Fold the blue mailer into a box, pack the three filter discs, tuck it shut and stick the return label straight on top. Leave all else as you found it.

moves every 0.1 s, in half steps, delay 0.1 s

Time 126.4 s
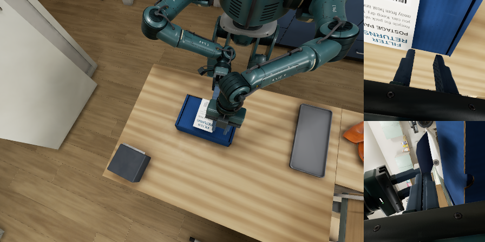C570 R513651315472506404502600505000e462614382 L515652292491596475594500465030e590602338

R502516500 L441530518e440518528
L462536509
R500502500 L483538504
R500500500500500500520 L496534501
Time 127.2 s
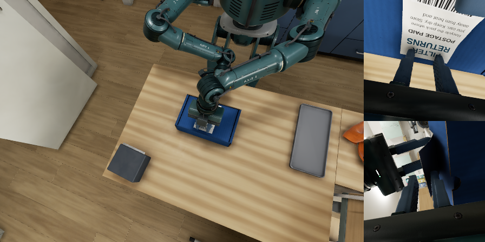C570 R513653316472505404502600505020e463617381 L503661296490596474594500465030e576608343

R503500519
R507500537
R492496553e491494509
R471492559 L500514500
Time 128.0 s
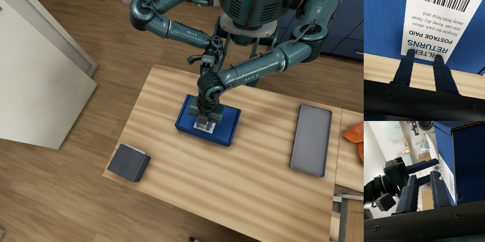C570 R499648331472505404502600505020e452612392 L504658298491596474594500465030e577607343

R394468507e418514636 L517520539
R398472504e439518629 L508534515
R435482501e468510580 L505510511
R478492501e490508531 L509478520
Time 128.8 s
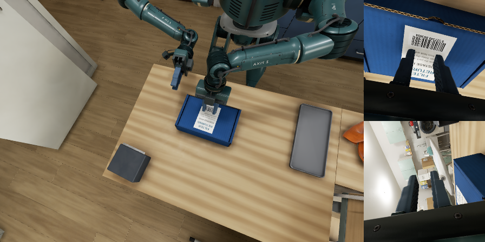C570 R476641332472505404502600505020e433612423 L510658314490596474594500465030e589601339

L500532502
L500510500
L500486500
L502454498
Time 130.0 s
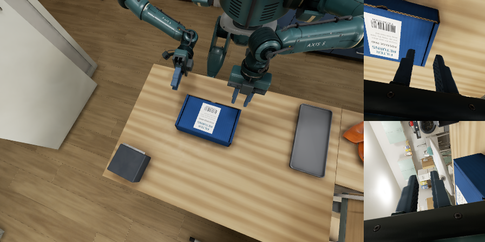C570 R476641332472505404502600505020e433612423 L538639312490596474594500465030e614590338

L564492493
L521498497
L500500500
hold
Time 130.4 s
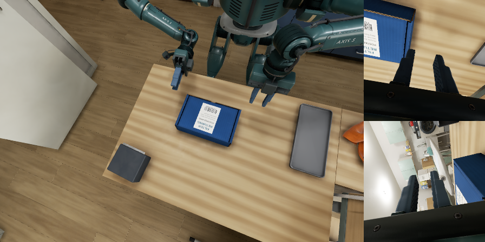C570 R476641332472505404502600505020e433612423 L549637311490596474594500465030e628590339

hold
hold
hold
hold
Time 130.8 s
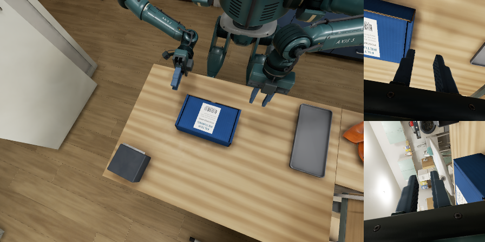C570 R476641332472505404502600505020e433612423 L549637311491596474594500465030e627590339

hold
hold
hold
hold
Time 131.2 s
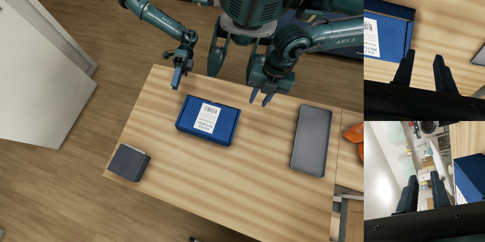C570 R476641332472505404502600505020e433612423 L549637311491596474594500465030e627590339

done
